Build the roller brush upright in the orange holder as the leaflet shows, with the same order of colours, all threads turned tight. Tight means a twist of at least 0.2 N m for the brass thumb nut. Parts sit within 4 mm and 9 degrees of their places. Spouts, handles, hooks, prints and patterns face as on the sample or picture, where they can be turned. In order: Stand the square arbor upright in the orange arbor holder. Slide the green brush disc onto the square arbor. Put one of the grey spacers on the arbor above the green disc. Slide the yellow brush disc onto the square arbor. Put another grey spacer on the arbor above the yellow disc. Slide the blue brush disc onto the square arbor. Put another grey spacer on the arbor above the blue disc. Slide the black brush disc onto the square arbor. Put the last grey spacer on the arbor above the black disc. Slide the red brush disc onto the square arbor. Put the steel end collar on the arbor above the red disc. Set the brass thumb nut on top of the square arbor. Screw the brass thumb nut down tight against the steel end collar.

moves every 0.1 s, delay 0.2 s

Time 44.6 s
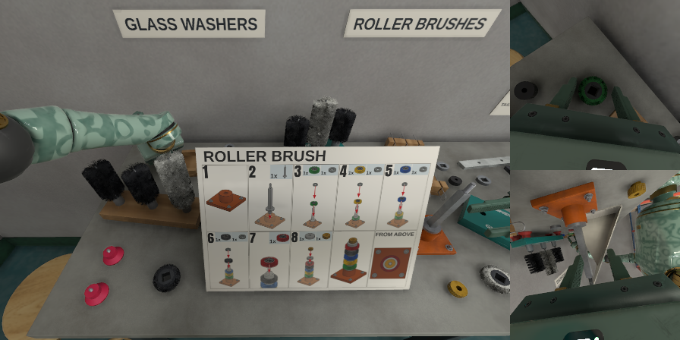C546 R612602311404527500499499400044e630552258 L427627384465582545579500561065e417545302 E500546

hold
L499500500
L499500500500500500484
hold
hold
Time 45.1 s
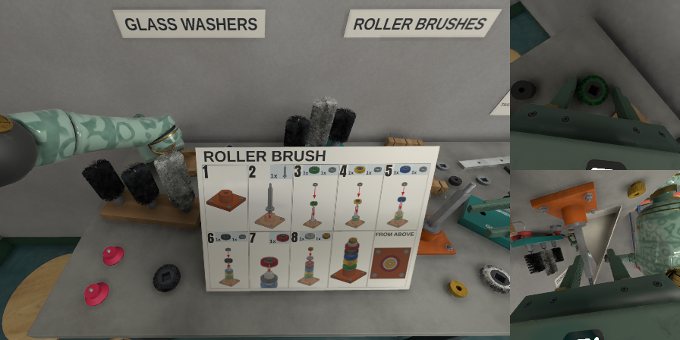C546 R612602311404527501499499400044e630552258 L427628384465582546579500561065e418547302 E500546

hold
L500499500500500500496
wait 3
R498489505502499498503 L501488499
R496478510504498496507 L502476499
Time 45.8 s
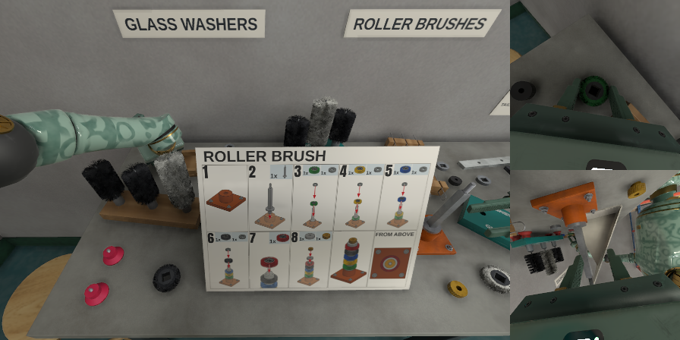C546 R612602311404527500499499400044e630552258 L427628384465582546579500561052e418547302 E500546

R495467516506496493500 L506465497499500500500
R494459520507495491503 L513461494499502500500
R493455523508496490500 L524459492499504500500
R492454523508496491505 L532459490498506500500
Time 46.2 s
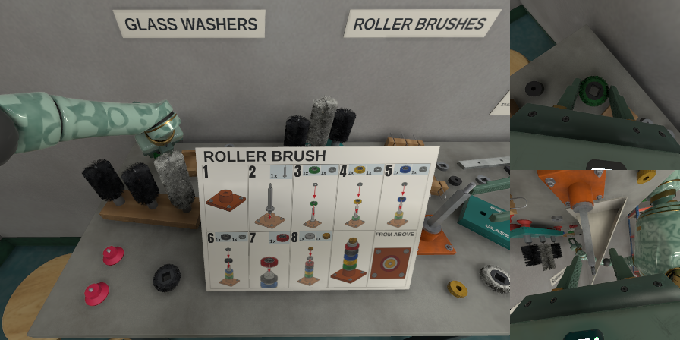C546 R610590317407536498505507400054e631545258 L430615383466582546580500560052e415537301 E500546

R493454523508495491500 L536458488497507499500
R493455523509495490503 L537458488498507499500
R491456525510494489500e488476519 L537458488498507499500
R489461527512493487500e485474523 L537458486498506499500e512472495
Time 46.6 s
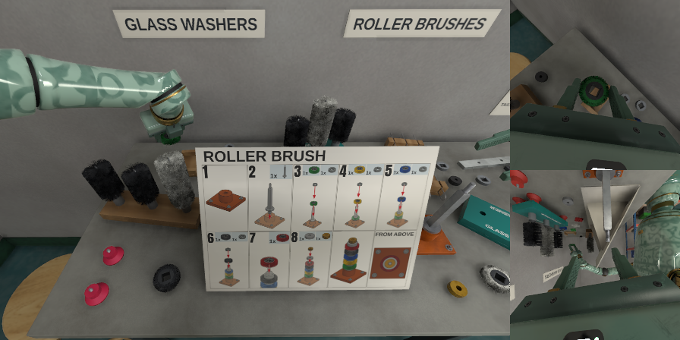C546 R607570328414550497514518403062e629537262 L444597378471583547586501552052e417524300 E500546

R488473529515492483500e484476520 L536460483498506499500e511471494
R487486529517491480500 L535461479498507499500e510472493
R486495527517490480500 L533462473498506499500
R486501527517490480500 L531465469498506499500
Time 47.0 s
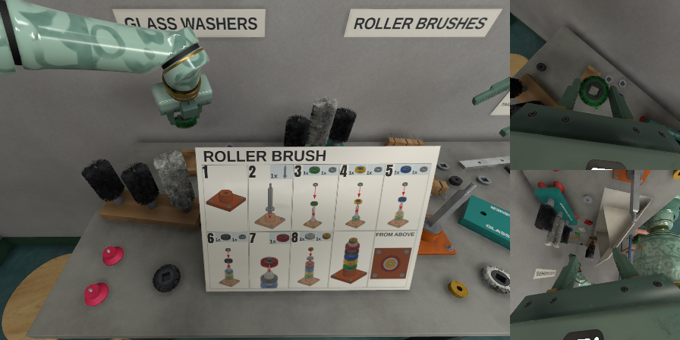C546 R603559339426567499529531409062e624529269 L458582372475585547590501544052e420515299 E500546

R486502528518491479500 L530465468498506499500
R486501527518491479500 L530466467498505499500
R487501527518490480500 L530466466498505499500
R487501528518490480500 L530466466498506499500
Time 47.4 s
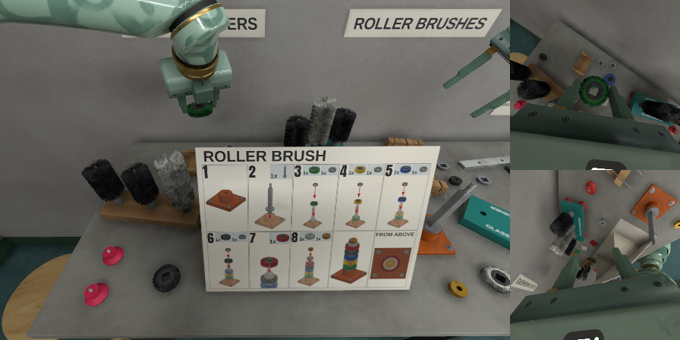C546 R598559351450586509553539425062e619523274 L472566359481586547593501536052e422503294 E500546

R487501528518491479500 L530466467498506499500
R487500528518491479500 L529467468498505499500
R487501526518490480500 L522475475498504499500
R486503524518490480500 L515483484499503499500
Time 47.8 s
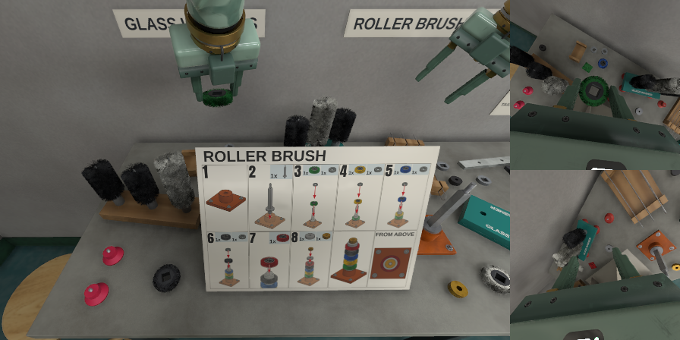C546 R592559364475593527575536445062e616520278 L484551345486587546596501528052e426493289 E500546

R486505520518490479500 L508491491
R486507515518490479500 L503496496
R486509508517491480500
R487511504516491481500e503500497
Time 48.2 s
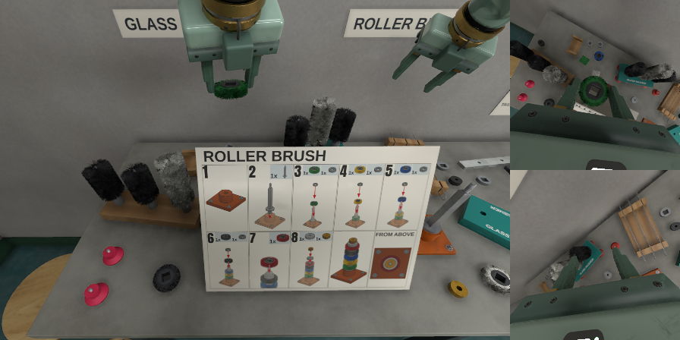C546 R586560374498587549592521466062e613519279 L490545338488588546597500525052e429489285 E500546

R489509502513492485500
R492506500509494490500
R496504499505497495500
hold
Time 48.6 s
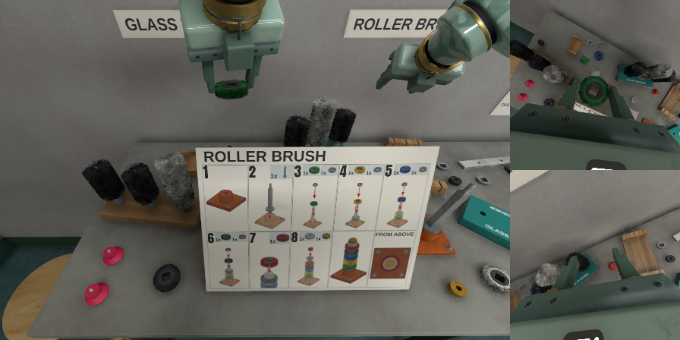C546 R581565376511573567598503481062e614520279 L490545338488588546597500525052e430489286 E500546

hold
hold
hold
B499498500
B498493500
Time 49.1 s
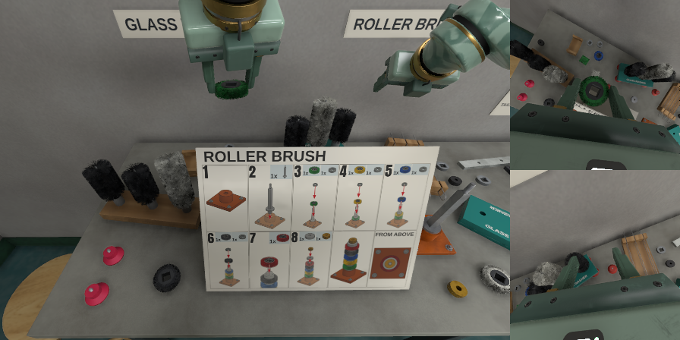C546 R581565376512571570599501483062e615520279 L490545339488588546597500525052e429489286 E500546

B496488500
B495484500
B493480500
B492475500
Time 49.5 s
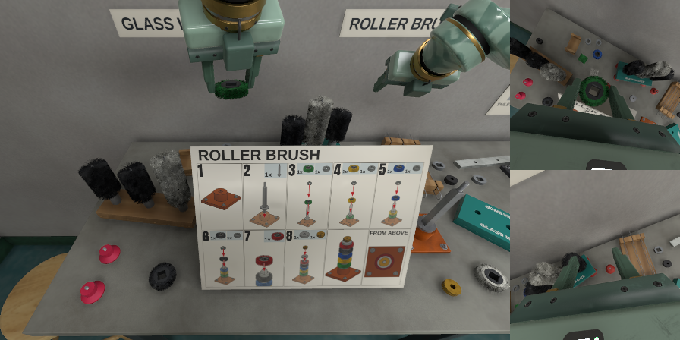C546 R581565376512571570599501483062e615520278 L490545339488588546597500525052e429489286 E500546

B491471500
B490467500
B488464500
B487461500
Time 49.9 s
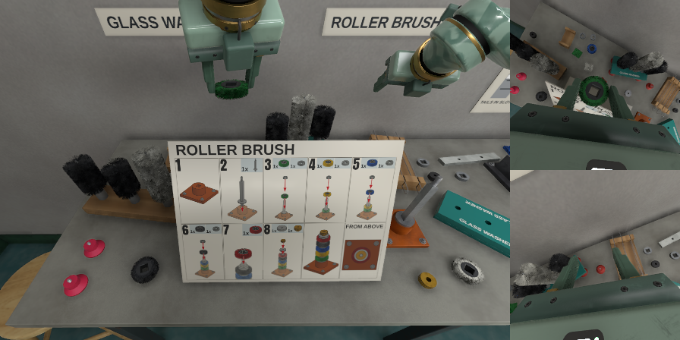C546 R581565376512571570599501483062e613520279 L490545339488588546597500525052e428489286 E500546

R500499499 B486458500
B485455500
B485453499
B484452499
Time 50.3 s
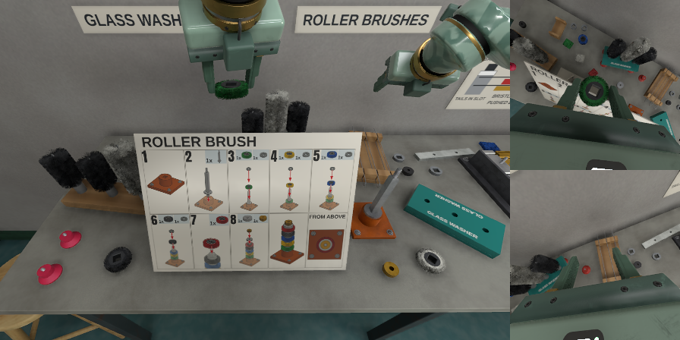C546 R581565376512571570599500483062e613520279 L490545339488588546597500525052e427489286 E500546

B484450500
B484449500
B483449500
B483450500
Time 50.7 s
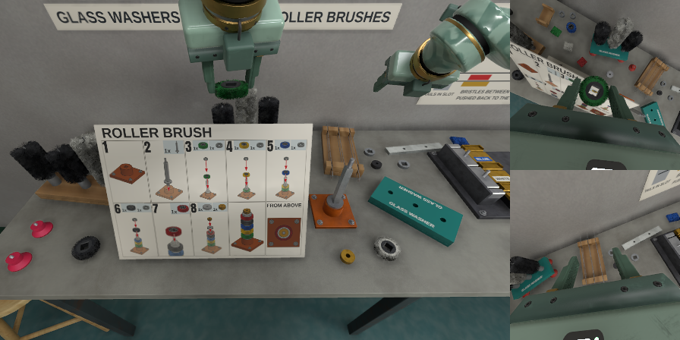C546 R581565376512571570599501483062e615520279 L490545339488588546597500525052e430489286 E500546

B484450500
B484451500
B484452500
B485455499
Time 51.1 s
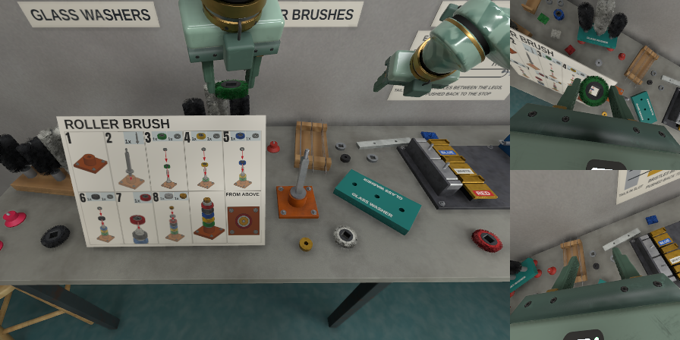C546 R581565376512571570599501483062e612520280 L490545339488588546597500525052e427489287 E500546

B486457499
R499499500500500499500 B487459500
B488462500
B489466500
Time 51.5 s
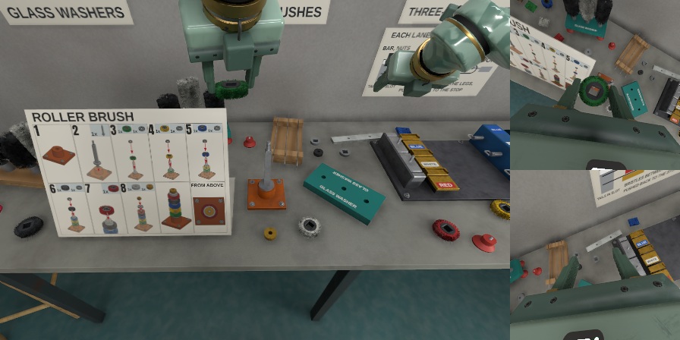C546 R581565376512571570599500483062e615520279 L490545339488588546597500525052e429489286 E500546

B490470500
B491474500
B493478500
B495482500
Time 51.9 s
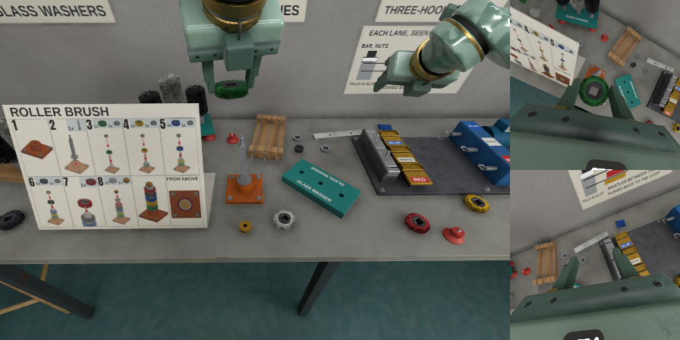C546 R581565376512571570599500483062e613520279 L490545339488588546597500525052e428489286 E500546

B496486500
B497491500
hold
hold
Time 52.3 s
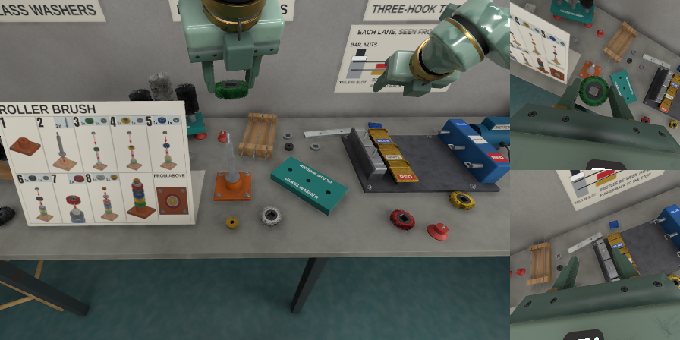C546 R580565376512571570599500483062e614520279 L490545339488588546597500525052e429489286 E500546

hold
hold
hold
hold
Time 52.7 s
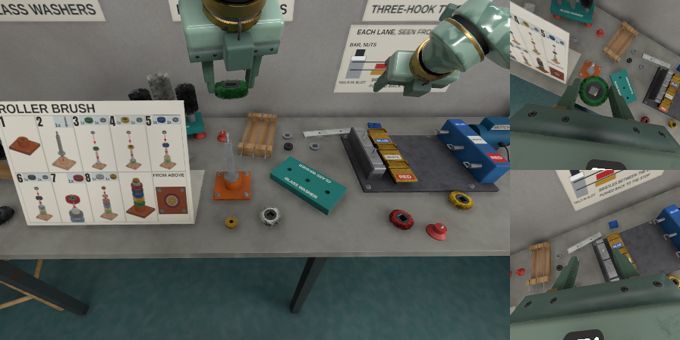C546 R581565376512571570599500483062e615520279 L490545339488588546597500525052e430489286 E500546

hold
R495507504500499500500 L499510499
R490517508500498500500 L499523499
R484527514500497500500 L497536501
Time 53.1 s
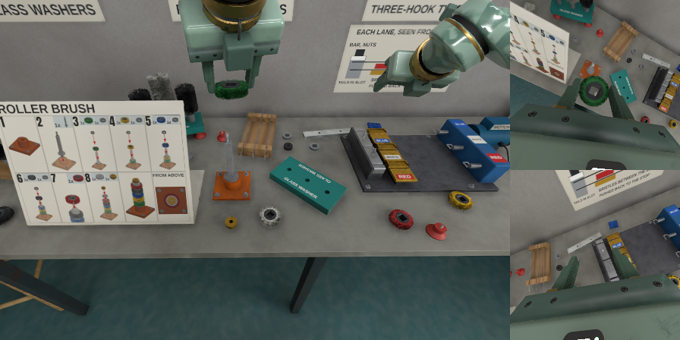C546 R580566376512571570599500483062e615520279 L490546339488588546597500525052e429489286 E500546

R479533518500497500500 L497545501
R477537519500497500500 L497548500
R477538519501496500500 L497546499
R476538519501496500500 L498536499
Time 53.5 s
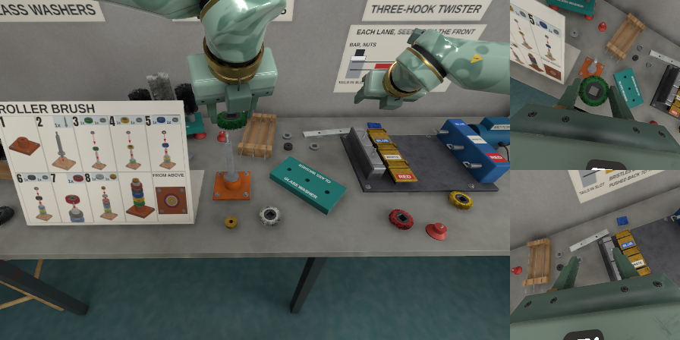C546 R573578383509571570599500487062e610525285 L489562339488588546597500525052e428495290 E500546

R476538519500496500500 L499523499
R477538519500496500500e472524518 L499512499
R477538519501496501500e470524517
R477537519501496501500 L500501499
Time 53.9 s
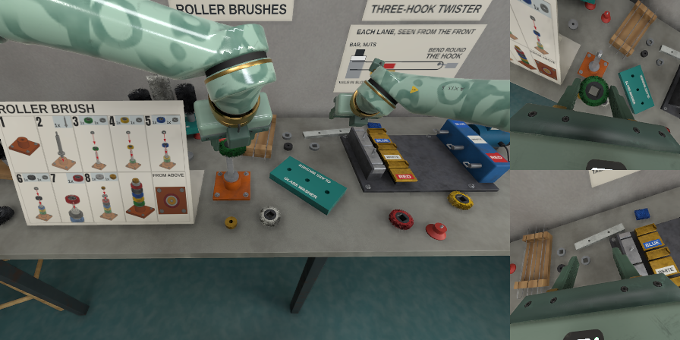C546 R563595391505571570600500493062e600535294 L488576338488588546597500525052e428503295 E500546

R479535518501496500500
R484526513
R489516508500498500500
R495507504
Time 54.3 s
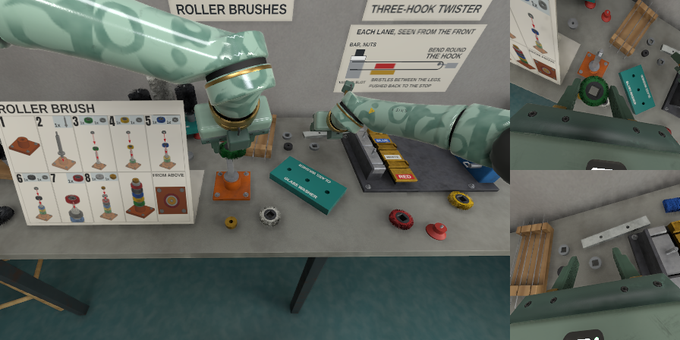C546 R554611399501571570600500499062e586546300 L488577338488588546597500525052e428503295 E500546

R498503502
hold
hold
hold
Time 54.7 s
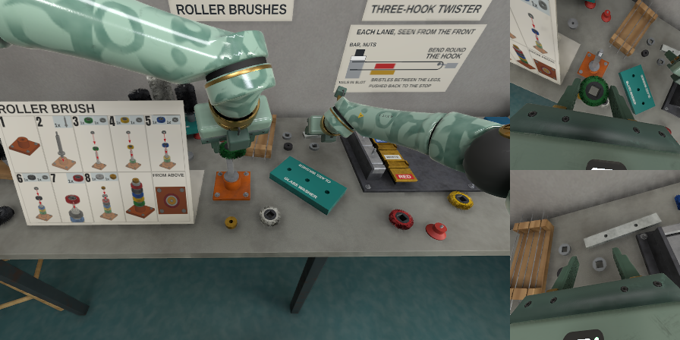C546 R552615402500571570600500500062e580551301 L488577338488588546597500525052e428503295 E500546

L497499512502501501500
R500499499 L493499525504501501500
L491500534506501501500
L491500537507501501500
L492503532506501502500
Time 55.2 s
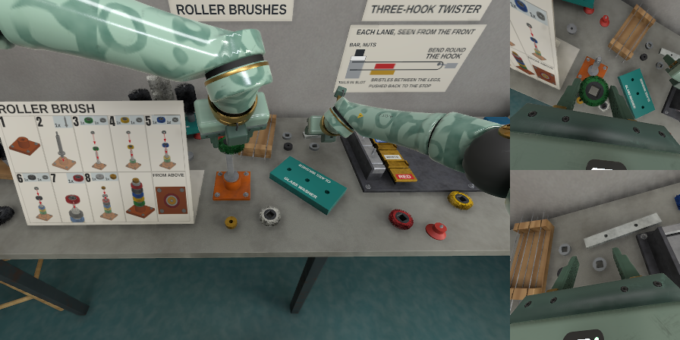C546 R552614402500571570600500500062e580551301 L487577344488587548597500524052e428504296 E500546

L494508525505500502500
L497512514
L498515504
L499515499
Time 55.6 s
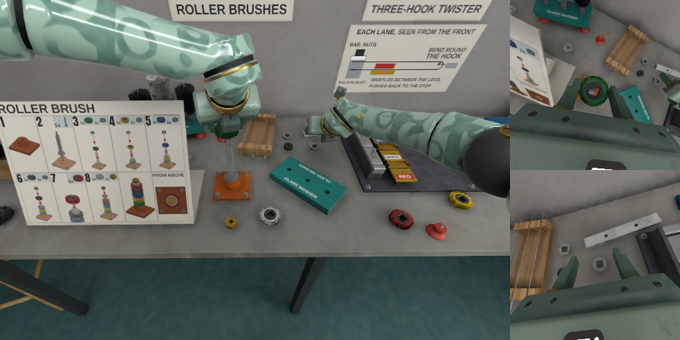C546 R552614401500571570600500500062e580551301 L484579358487583555597501523052e429508298 E500546

L500517499
L501521500
L500527499
L500531499
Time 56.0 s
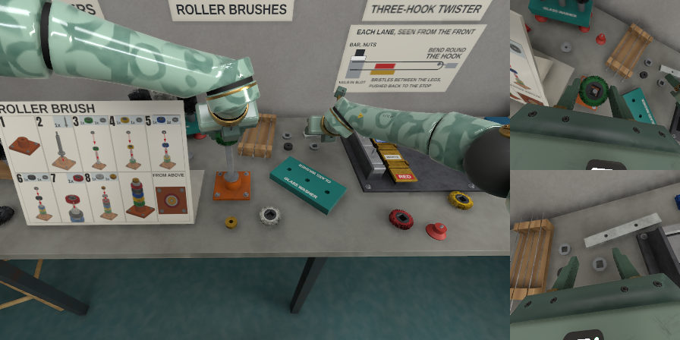C546 R552614401500571570600500500062e580551301 L484586359486582556597500523052e430513300 E500546

L500533500e504517505
L500533500
L500533500
L500531499
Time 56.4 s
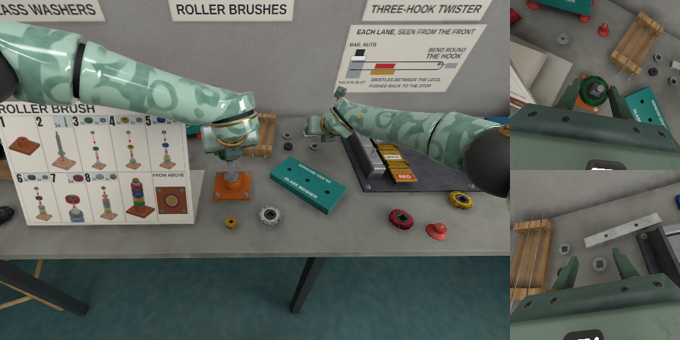C546 R552614401500571570600500500062e580551301 L484599359487582555597500523052e432520302 E500546

L499528500
L499520500
L500512500
L500506500
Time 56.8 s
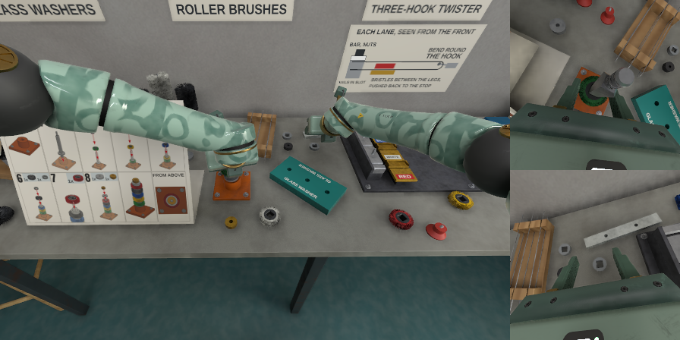C546 R552614401500571570600500500062e580551301 L484614359487582555597500523052e434531304 E500546

hold
hold
hold
L500500500500500500500
